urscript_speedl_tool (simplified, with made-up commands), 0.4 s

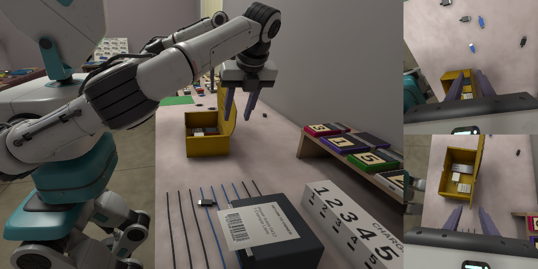R 100 229 566, -6 92 40, 100 3 8, 49. L 70 232 910, -3 100 -9, 100 3 8, 40. Camera 405, -1 46 89, 100 1 0

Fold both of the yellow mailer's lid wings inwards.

right: speedl(in_tool([0.009, 0.000, 0.013, 0.01, 0.02, 0.00]), a=5)
right: rq_move(175)
left: speedl(in_tool([-0.016, -0.001, 0.003, 0.00, 0.00, 0.00]), a=5)
left: rq_move(175)
